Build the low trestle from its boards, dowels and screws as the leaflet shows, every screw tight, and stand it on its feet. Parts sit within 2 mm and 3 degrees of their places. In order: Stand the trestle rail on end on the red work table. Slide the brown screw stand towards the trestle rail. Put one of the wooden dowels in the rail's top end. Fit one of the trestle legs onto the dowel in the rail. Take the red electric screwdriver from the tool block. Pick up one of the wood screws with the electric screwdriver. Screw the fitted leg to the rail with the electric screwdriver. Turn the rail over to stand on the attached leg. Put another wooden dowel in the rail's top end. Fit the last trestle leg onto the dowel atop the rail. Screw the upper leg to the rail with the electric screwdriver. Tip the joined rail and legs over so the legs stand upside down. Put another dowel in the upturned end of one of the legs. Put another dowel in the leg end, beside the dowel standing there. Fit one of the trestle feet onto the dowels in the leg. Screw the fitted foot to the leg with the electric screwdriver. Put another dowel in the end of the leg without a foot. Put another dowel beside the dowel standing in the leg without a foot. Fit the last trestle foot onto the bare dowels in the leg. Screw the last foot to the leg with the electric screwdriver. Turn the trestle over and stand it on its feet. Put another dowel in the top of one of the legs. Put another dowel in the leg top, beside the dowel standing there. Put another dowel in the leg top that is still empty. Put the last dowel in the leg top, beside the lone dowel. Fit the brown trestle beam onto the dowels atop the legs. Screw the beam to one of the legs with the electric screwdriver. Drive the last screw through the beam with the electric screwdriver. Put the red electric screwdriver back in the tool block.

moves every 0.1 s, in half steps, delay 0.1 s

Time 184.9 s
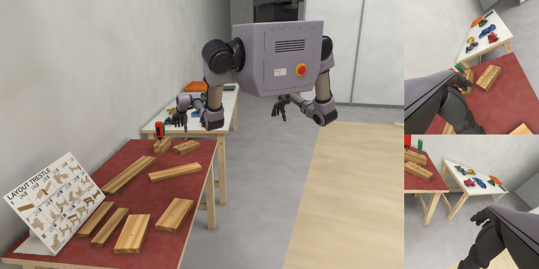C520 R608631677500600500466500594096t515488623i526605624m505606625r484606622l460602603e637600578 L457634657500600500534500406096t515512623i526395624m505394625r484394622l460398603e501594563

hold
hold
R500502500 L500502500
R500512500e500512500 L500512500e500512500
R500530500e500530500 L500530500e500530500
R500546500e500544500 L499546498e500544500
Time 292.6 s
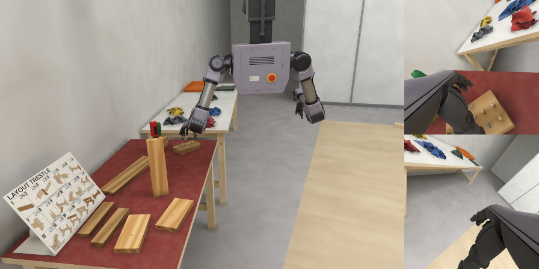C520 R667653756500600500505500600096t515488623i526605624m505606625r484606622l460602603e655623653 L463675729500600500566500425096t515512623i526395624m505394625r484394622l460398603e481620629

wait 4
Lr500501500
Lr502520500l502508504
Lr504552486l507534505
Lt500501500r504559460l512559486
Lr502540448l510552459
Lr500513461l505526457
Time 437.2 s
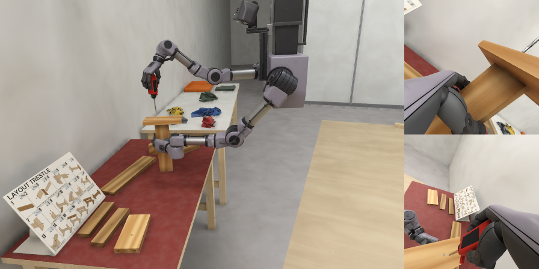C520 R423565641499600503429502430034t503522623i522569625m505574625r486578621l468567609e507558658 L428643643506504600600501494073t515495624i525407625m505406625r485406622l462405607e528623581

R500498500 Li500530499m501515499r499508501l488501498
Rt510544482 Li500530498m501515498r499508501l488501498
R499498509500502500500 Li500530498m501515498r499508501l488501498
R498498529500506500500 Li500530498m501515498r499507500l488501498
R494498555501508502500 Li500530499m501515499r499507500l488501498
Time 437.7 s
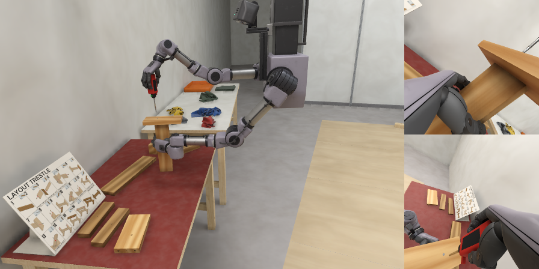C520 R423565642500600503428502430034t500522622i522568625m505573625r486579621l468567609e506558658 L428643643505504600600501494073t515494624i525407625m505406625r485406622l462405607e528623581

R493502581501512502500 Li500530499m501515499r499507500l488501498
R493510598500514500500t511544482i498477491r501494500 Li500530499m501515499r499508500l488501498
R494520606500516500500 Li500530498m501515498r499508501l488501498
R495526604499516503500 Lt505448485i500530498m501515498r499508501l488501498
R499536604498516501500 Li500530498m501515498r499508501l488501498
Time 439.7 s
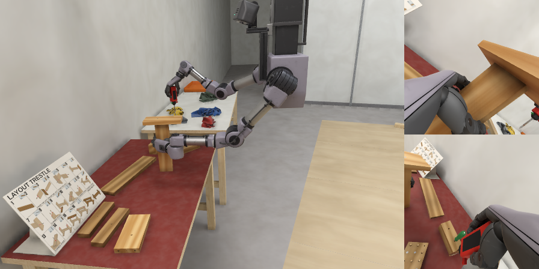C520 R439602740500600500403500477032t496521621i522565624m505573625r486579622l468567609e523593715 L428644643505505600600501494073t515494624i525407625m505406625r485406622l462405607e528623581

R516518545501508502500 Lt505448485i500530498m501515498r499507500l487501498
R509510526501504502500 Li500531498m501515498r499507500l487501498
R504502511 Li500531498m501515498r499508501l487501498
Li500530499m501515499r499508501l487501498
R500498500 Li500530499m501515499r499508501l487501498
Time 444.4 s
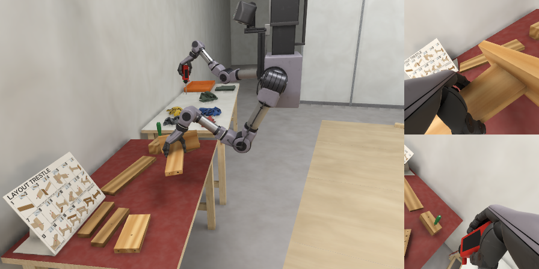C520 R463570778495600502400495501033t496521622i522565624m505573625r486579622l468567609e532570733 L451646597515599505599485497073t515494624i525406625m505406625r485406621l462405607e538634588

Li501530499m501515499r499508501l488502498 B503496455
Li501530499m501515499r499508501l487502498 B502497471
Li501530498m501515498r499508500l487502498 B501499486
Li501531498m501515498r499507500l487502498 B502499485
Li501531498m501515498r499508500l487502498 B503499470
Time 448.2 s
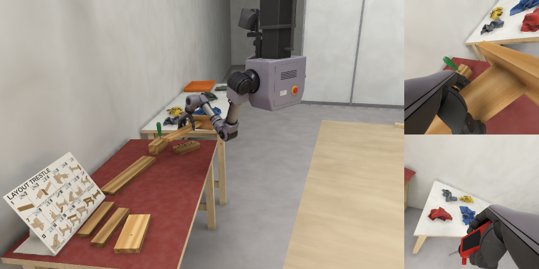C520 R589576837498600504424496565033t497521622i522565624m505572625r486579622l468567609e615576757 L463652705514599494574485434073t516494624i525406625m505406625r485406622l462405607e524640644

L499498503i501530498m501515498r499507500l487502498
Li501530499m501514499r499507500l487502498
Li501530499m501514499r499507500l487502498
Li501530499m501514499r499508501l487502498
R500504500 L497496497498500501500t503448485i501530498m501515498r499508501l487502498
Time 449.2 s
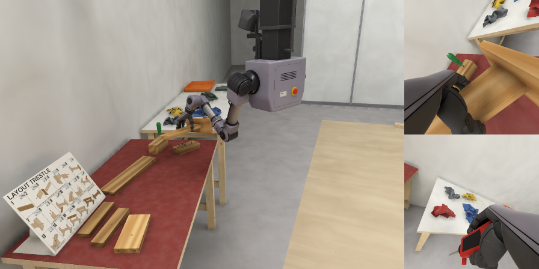C520 R589589836499600501424498565033t497521622i522565624m505572625r486579622l468567609e617584756 L460652698506598483577484438073t515494624i525407625m505407625r485406621l462405607e525641645

R501596496 L477492449470494522500i501530498m501515498r499508501l487502498
R502584495 L480492450470494522500i501530498m501515498r499508501l487502498
R502566495 L479494452468494522500i501530498m501515498r499507500l487502498
R499544498500500500500 L479494454468492522500i501530499m501515499r499507500l487502498
R500524500 L479496454470492522500i501530499m501515499r499507500l487502498
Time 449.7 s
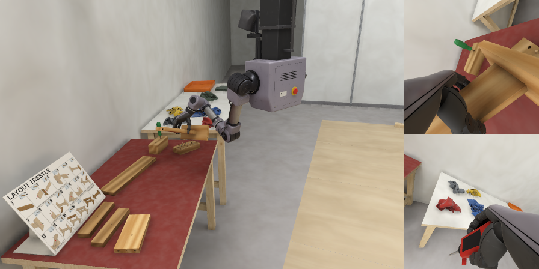C520 R589611834500600500423500564033t497521622i522565624m505572625r486579622l468567609e623600751 L454651684489589456583484447073t515494624i525407625m505407625r485406622l462405607e528642644

L482498456469492520500i501530499m501514499r499508501l487502498
R500500500 L483500457469492520500i501530498m501515498r499508501l487502498
L483500459469492520500i501530498m501515498r499508501l487502498
L481502460469492520500i501530498m501515498r499508500l487502498
L481506458469490520500i501530499m501515499r499507500l487502498
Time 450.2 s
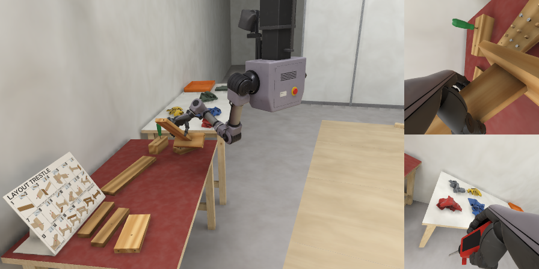C520 R589613834500600500423500564033t497521622i522565624m505572625r486579622l468567609e623602750 L449650671478570432590487458073t515494624i525407625m505407625r485406622l462405607e529644641

L479506459469490520500i501530499m501514499r499507500l487502498
L478508457468490518500i501530499m501514499r499508501l487502498
L476508456468490518500i501530498m501515498r499508501l487502498
L473510454467490516500i501530498m501515498r499508501l487502498
L471512455467492516500i501530499m501515499r499508500l487502498
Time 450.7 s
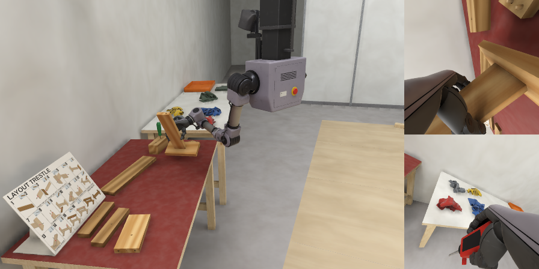C520 R589613834500600500423500564033t497521622i522565624m505572625r486579622l468567609e623602750 L443652659476543413595492470073t515494624i525407625m505407625r485406622l462405607e527645634

L471514455467492516500i501530499m501514499r499507500l487502498
L471518455467490514500i501530499m501514499r499507500l487502498
L469522454467490514500i501530499m501515499r499508501l487502498
L467524456468490512500i501530499m501515499r499508501l487502498
L472524459471492508500i501530498m501515498r499508501l487502498
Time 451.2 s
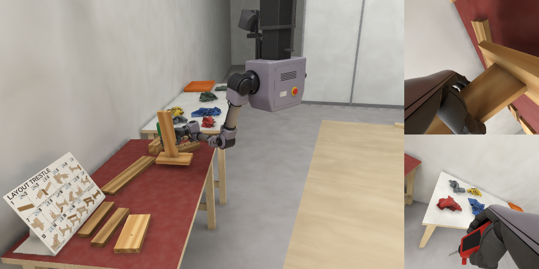C520 R589613834500600500423500564033t497521622i522565624m505572625r486579622l468567609e623602750 L435655646480512403598497479073t515494624i525406625m505407625r485406622l462405607e519646627

L477520466477492506500i501530498m501515498r499507500l487502498
L485516476484496504500i501530498m501515498r499507500l487502498
L490508489492498503500i501530499m501514499r499507500l487502498
Li501530499m501514499r499508501l487502498
Li501530499m501514499r499508501l487502498
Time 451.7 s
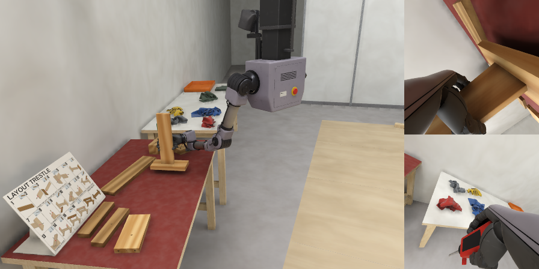C520 R589613834500600500423500564033t497521622i522565624m505572625r486579622l468567609e623602750 L431659639485495401599499485073t515494624i525407625m505407625r485406621l462405607e513645625

L500498500i501530499m501514499r499508501l487502498
Li501530499m501514499r499507500l487502498
Li501530499m501514499r499507500l487502498
Li501530498m501515498r499507500l487502498
Li501530498m501515498r499508501l487502498
Li501530499m501514499r499508501l487502498
Li501530499m501514499r499508501l487502498
L498500501i501530499m501514499r499507500l487502498
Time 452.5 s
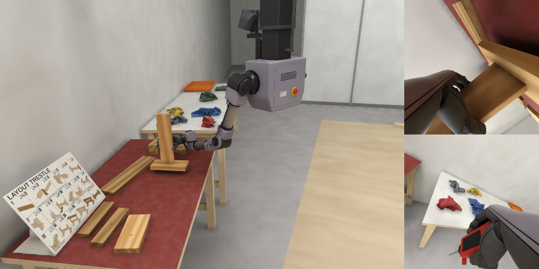C520 R589613834500600500423500564033t497521622i522565624m505572625r486579622l468567609e623602750 L431659639485496401599499485073t516494624i525407625m505407625r485406622l462405607e513645624

L498504501i501530499m501514499r499507500l487502498
L498510501499500498500i501530499m501514499r499507500l486502498
L497514499i501530499m501514499r499508501l486502498
L499518498i501530499m501515499r499508501l486502498
L499520498i501530499m501515499r499508501l486502498
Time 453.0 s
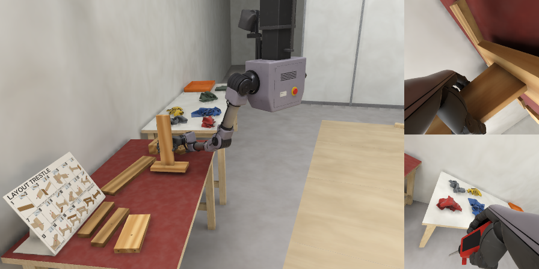C520 R589613834500600500423500564033t497521622i522565624m505572625r486579622l468567609e623602750 L431662639485495401599498485073t516494624i525406625m505407625r485406622l462405607e513645625

L499520498501498497500i501530498m501515498r499507500l486502498
L498516501i501530498m501514498r499507500l486502498
R498498501 L499510503i501530499m501514499r499507500l486502498
L499506503i501530499m501514499r499508501l486502498
Li501530499m501514499r499508501l486502498
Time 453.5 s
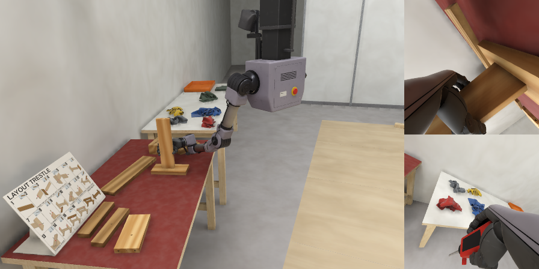C520 R589613834500600500423500564033t497521622i522565624m505572625r486579622l468567609e623602750 L431667639486496401599497486073t516494624i525407625m505407625r485406621l462405607e513645626

Li501530499m501514499r499508501l486502498
Li501530499m501514499r499507500l486502498
Li501530499m501514499r499507500l486502498
Li501530499m501514499r499507500l486502498
L498500501t501467495i500518500m501509499r499505501l495501500
Lt500494500i500503500m500502500r500501500l499500500
Lt500501500i500499500m500499500r500499500
Ll500498499
Lt500499500i500499500m500499500r500499500
Lt500499500i500499500m500499500r500498500l499497499
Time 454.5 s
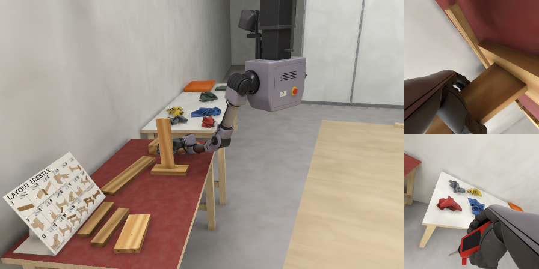C520 R589613834500600500423500564033t497521622i522565624m505572625r486579622l468567609e623602750 L431667639485496401599497486078t516498624i525405625m505405625r485405621l462406607e513644626

Lt500502499i500496500m500496500r500495500l499495497
Lt499504499i501493500m500493500r499493500l498493496
Lt499508500m500490500r499493500l499494497
Lt499510501i501494500r499493500l500498499
Lt500506501r500496500l500500501
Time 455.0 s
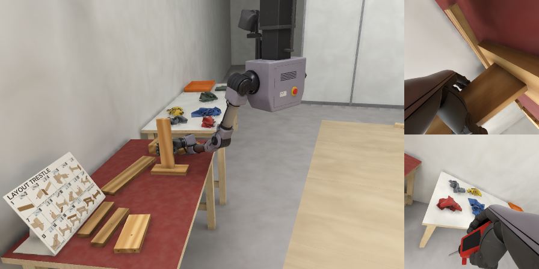C520 R589613834500600500423500564033t497521622i522565624m505572625r486579622l468567609e623602750 L431667639485496401599497486093t515504624i526397625m505396626r484397622l460398603e513644626

Ll500499500
Lt500499500
hold
Lt500499500l500501500
Lm500501500r500501500l500501501
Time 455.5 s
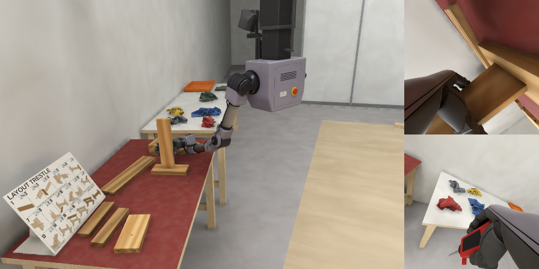C520 R589613834500600500423500564033t497521622i522565624m505572625r486579622l468567609e623602750 L431667639485496401599497486096t515507624i526395625m505394626r484394622l460398603e513644626

Rt514544483i498478490r501493499 Lm500502500r500502500l500501501
L502500506t500504499m500499500r500499500
L503500520t500505499m500499500r500499500l500499500
L505502537i500498499
L509504554i500499500
L510502562
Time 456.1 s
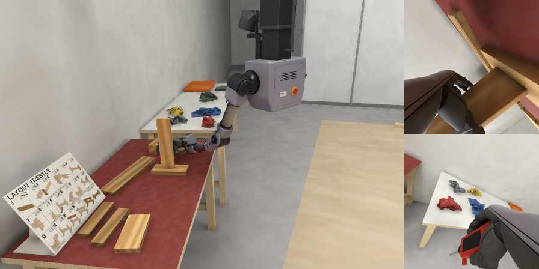C520 R589613834500600500423500564032t496521621i522565624m505572625r486579622l468567609e623602750 L432667644485496401599497486096t515512623i526396625m505394626r484394622l460398603e512644630

L510502562
L508502550
L506502534
L503500520
hold
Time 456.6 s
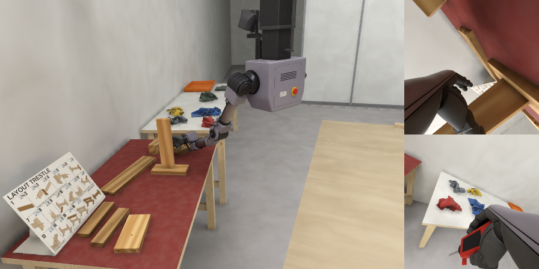C520 R589613834500600500423500564032t496521621i522565624m505572625r486579622l468567609e623602750 L434668656485496401599497486096t515512623i526395624m505394626r484394622l460398603e511639643

hold
L500500500
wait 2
Lr500505501l500501501
Lr502527499l503513505
Lr505559478l510546501
Lr504557452l512561476
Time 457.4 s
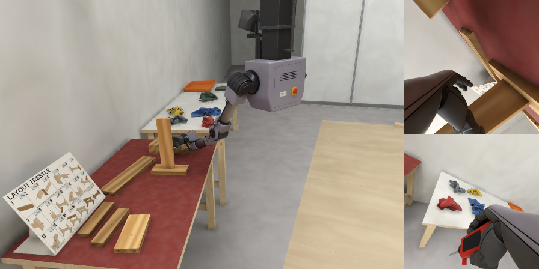C520 R589613834500600500423500564032t496521621i522565624m505572625r486579622l468567609e623602750 L434668657485496401599497486096t515512623i526395624m505394626r485404623l461402605e511638644

Lr502532448l509546453
Lr500506472l503517460
Lr500501492l500501481
Lr500500496l500500494
L499500504502502499500t500498501i499505501m500502500l500499496
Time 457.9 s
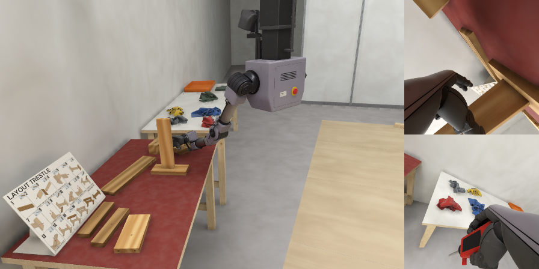C520 R589613834500600500423500564032t496521621i522565624m505572625r486579622l468567609e623602750 L434668657485496401599497486096t515512623i526395624m505394626r489460570l473464563e511638644

L502500512508504497500t500494501i499509501m500506500
Rt516545484 L506502521514508493500t500491502i499510501m500509500
L507502531523510487500t500490501i499510500m500510500
L507502536529512485500t500490500i499510500m500511500
L506502540531514485500t500490500i499510500m500511500
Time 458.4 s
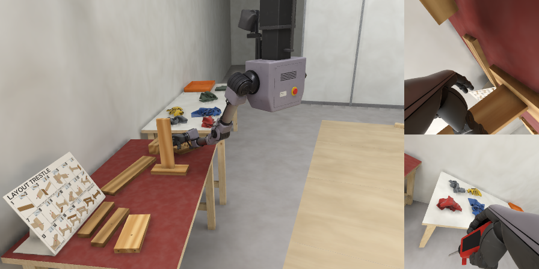C520 R589613834500600500423500564033t497521622i522565624m505572625r486579622l468567609e623602750 L435668661481506402598494480083t515503625i525407626m505403625r489460566l473463560e514639643

L507502542530514483500t500491500i499510500m500511500
L508502540532514482500t500491500i499510500m500510500
L508502540533514484500t500490500i499511500m500510500
L507502538531514485500t500491500i499511500m500511500
L506502540533514484500t500491500i499511500m500511500
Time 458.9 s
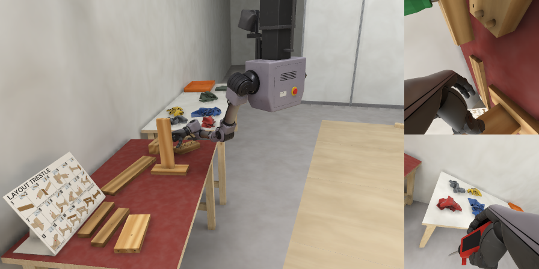C520 R589613834500600500423500564033t497521622i522565624m505572625r486579622l468567609e623602750 L436670671472536411593487466051t515488625i523424626m505420626r489460566l473463560e520641643

L506504540533512484500t500490500m500511500
L505504538530512483500t500489500i499507500
L505504538532514482500t500489500m500506500
L505502537533514484500t500495500m500504500
L505504537533514484500t500498499i500502499m500502499
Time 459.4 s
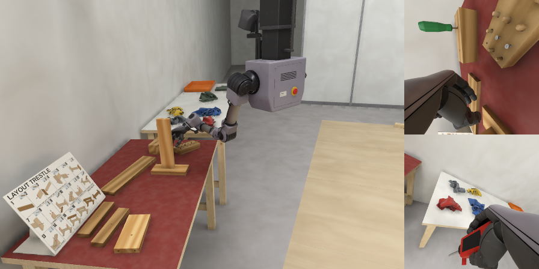C520 R589613834500600500423500564033t497521622i522565624m505572625r486579622l468567609e623602750 L437672682470564429586485451022t515472625i522437626m505435626r489460566l473463560e523642643

L505504538533514484500t500498499i500501499m500502499
L505504537533514484500m500501500
L505504537533514484500
L505504537530512483500
L503504537532514482500
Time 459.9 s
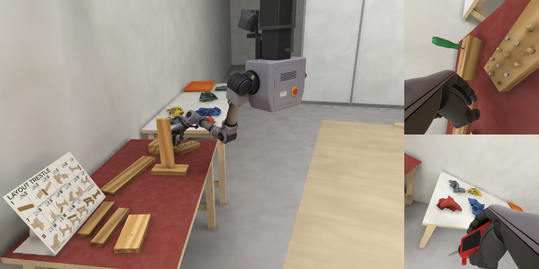C520 R589613834500600500423500564033t497521622i522565624m505572625r486579622l468567609e623602750 L439674693474585454577490437015t515469624i522439625m505438625r489460566l473463560e523643641

L503504537533514484500
L505506537533514484500
L505508537532514482500
L504506535531512485500
L502506529527510486500
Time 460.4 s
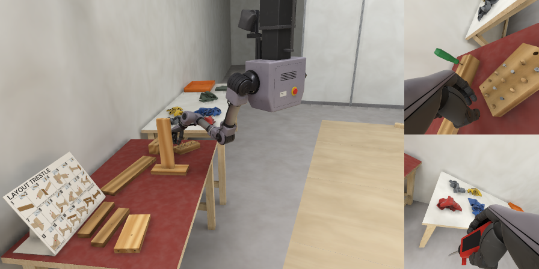C520 R589613834500600500423500564033t497521622i522565624m505572625r486579622l468567609e623602750 L441676704484597482568498426015t515469624i522439625m505438625r489460566l473463560e519643637

L502504525523508487500
L500502517516506492500
L500502511509504497500
L502502506
hold
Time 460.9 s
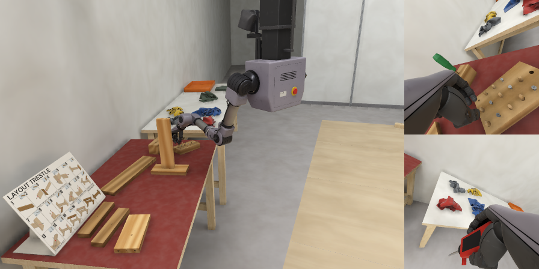C520 R589613834500600500423500564033t497521622i522565624m505572625r486579622l468567609e623602750 L441677710491600500563505422015t515469624i522439625m505438625r489460566l473463560e516643634

L500500500502500499500
L498500501
hold
hold
hold
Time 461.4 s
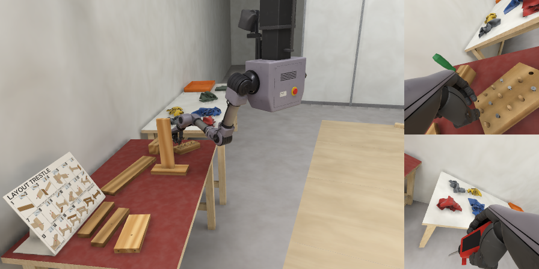C520 R589613834500600500423500564033t497521622i522565624m505572625r486579622l468567609e623602750 L441677710492600501562506422015t515469624i522439625m505438625r489460566l473463560e515643634

hold
L501510502
L503520501
L503526501
L503528501
L501524502
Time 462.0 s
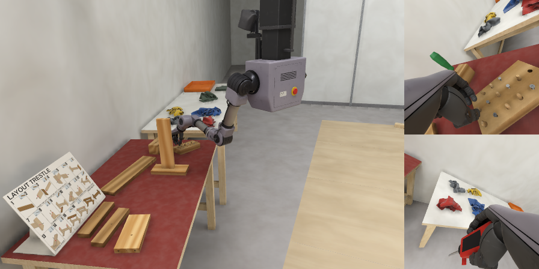C520 R589613834500600500423500564033t497521622i522565624m505572625r486579622l468567609e623602750 L441681710492600501562506422015t515469624i522439625m505438625r489460566l473463560e516644634

L500518500500502500500
Rt515545483m500484494r501494500
hold
hold
Lt500498500i500502500m500504500
Lt500497500i500503500m500505500
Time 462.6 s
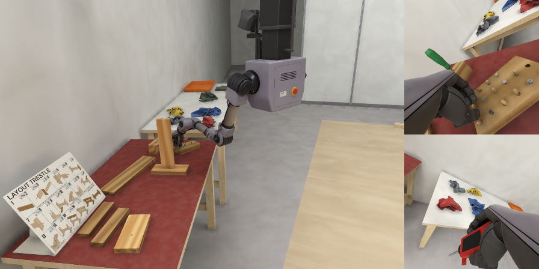C520 R589613834500600500423500564033t497521622i522565624m505572625r486579622l468567609e623602750 L441684710492600501562506422015t515469624i522439625m505438625r489460566l473463560e516644633

Lt500497501i500504501m500505500
Lt500497501i500504501m500505500
Lt500496500i500505500m500505500
Lt500494500i499507500m500505500
Lt500494500m500504500
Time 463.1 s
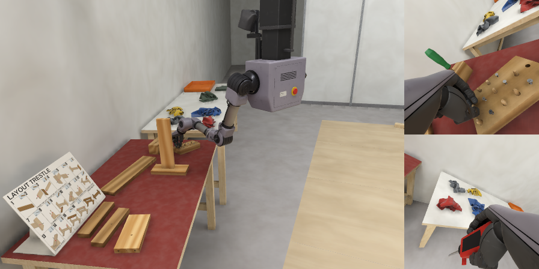C520 R589613834500600500423500564033t497521622i522565624m505572625r486579622l468567609e623602750 L441684710492600501562506422004t515464625i521444626m505446626r489460566l473463560e516644633

Lt500498499i500502499m500502499
Lt500494498i500503498m500503498r500500499l500500499
L501502502t501490496i500504498m500505497r500500497l500500497
Lt501492497i500500499m500503498
Li500498499r500500497l500500497
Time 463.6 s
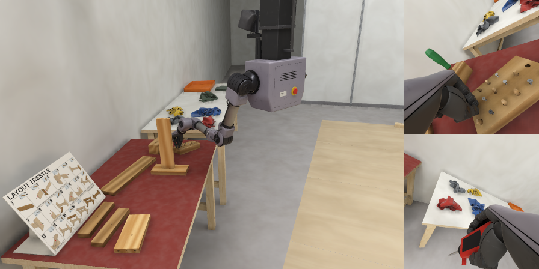C520 R589613834500600500423500564033t497521622i522565624m505572625r486579622l468567609e623602750 L441684710492600501562506422000t515463625i521450625m505448625r489460565l473463558e516644633

Li500497500r500500497l500500498
Lt501494498i500500499l500500498
Li500502499r500499497l500499498
hold
hold
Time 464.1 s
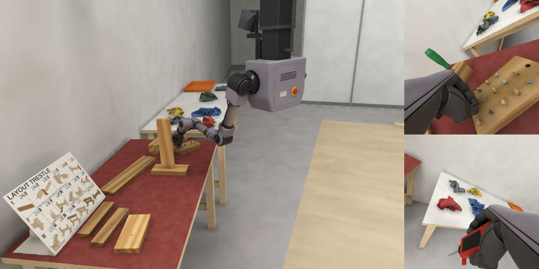C520 R589613834500600500423500564033t497521622i522565624m505572625r486579622l468567609e623602750 L441684710492600501562506422000t516461624i521447625m505448625r489459560l473462554e516644633

hold
hold
Li500503499l500499499
Lr500499499
hold
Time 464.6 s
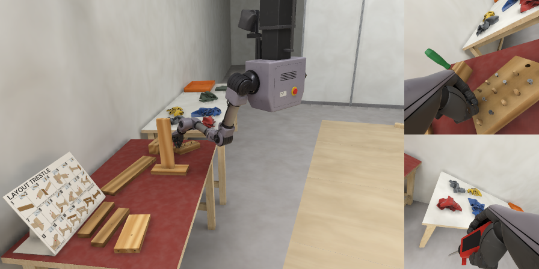C520 R589613834500600500423500564033t497521622i522565624m505572625r486579622l468567609e623602750 L441684710492600501562506422000t516461624i521448625m505448625r488459559l473461553e516644633

Lt500494498
hold
hold
hold
hold
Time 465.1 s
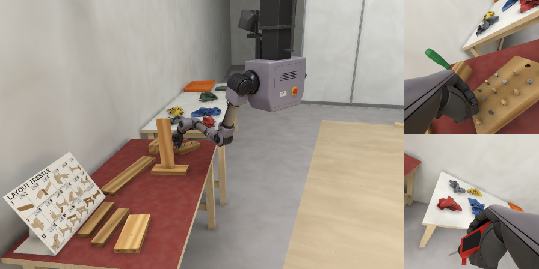C520 R589613834500600500423500564033t497521622i522565624m505572625r486579622l468567609e623602750 L441684710492600501562506422000t516461624i521448625m505448625r488458558l472461553e516644633

hold
L500478500
L501452502
L496424506
L490406514500504500500
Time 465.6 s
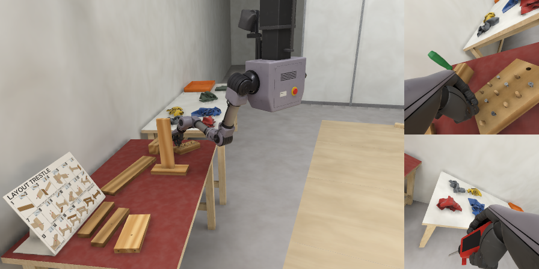C520 R589613834500600500423500564033t497521622i522565624m505572625r486579622l468567609e623602750 L442680710492600501562506422000t516461624i521448625m505448625r488458558l472461553e516644634

L479400531497510499500l500500499
L470404547497516499500t500493498i500504499m500504498r500500499
L465408555497518499500t500494498i500503499l500499499
L465408555499518498500t500495499m500503499
L466408555499518498500i500502499r500500501l500500501
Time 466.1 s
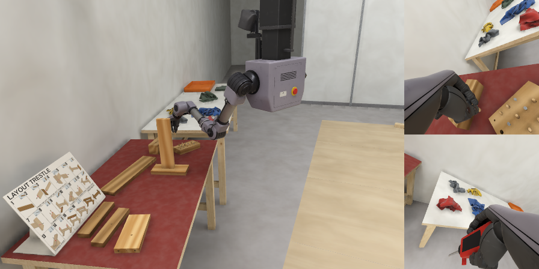C520 R589613834500600500423499564033t497521622i522565624m505572625r486579622l468567609e623602750 L436656719492600500554505416000t516461624i521448625m505448625r488458557l472460552e506636644

L466410555499518498500
L466406555499520498500
L468406552499520498500
L471406549500518500500t500494498i500503499m500504498
L473404548500518500500t500493498
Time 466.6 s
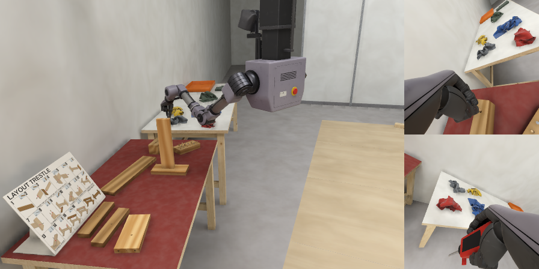C520 R589613834500600500423499564033t497521622i522565624m505572625r486579622l468567609e623602750 L427632733494600500539503408000t516461624i521448625m505447626r488458558l472460553e492617660

L477416542500516500500t500492497i500504498r500500499l500500499
L481426535500514500500
L487450524500510500500r500500498
L492468513500506500500l500499499
L496484508t500496499i500502500
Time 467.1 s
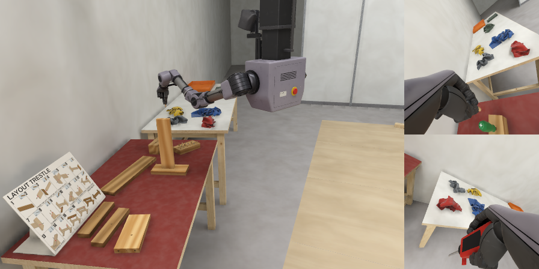C520 R589613834500600500423499564033t497521622i522565624m505572625r486579622l468567609e623602750 L422612742495600501526502403000t516460624i521448625m505447626r488458557l472460552e485594670

L499494503r500500501l500500501
Lm500503498r500500502
hold
hold
B495504503
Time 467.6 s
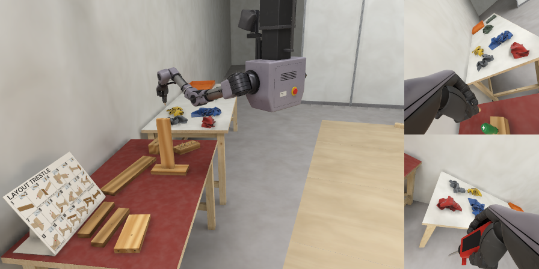C520 R589613834500600500423500564033t497521622i522565624m505572625r486579622l468567609e623602750 L421610743494600501525502403000t515461624i521448625m505447625r488458558l472460552e484592671

B487510508
B477517514
B467524520
B459529525
B452534529
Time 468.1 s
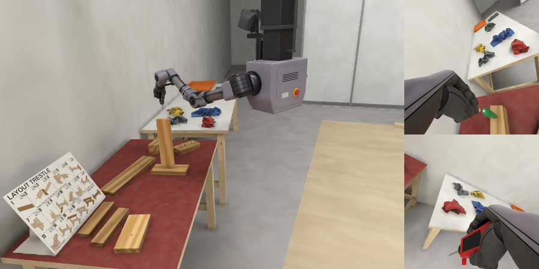C520 R581613824500600500421500562033t497521622i522565624m505572625r486579622l468567609e619602741 L417610727494600501528502404000t515461624i521448625m505447625r488458558l472460553e483592656

B448537532
B446539533
B445539533
B443540534
B447537532
